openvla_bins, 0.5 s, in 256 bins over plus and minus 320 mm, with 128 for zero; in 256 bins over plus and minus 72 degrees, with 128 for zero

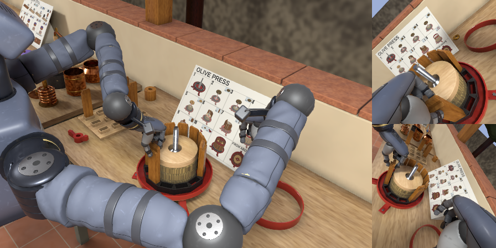R 163 63 837, -4 83 56, -27 -55 79, 49, tips 15 3 125, 15 90 125, 6 44 75, -10 40 66, -22 39 60. L -96 81 1005, -3 82 57, -71 39 -59, 7, tips 15 -30 124, 16 -58 125, 7 -45 62, -10 -43 56, -22 -42 51. Base. Camera 833, 4 -83 -56

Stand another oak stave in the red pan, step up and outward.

128 128 128 128 128 128 130 128 128 128 128 128 128 128 128 128 128 128 128 128 128 128 128 126 126 128 128 128 34 128 135 129 127 121 130 128 128 128 128 128 128 128 128 128 128 128 128
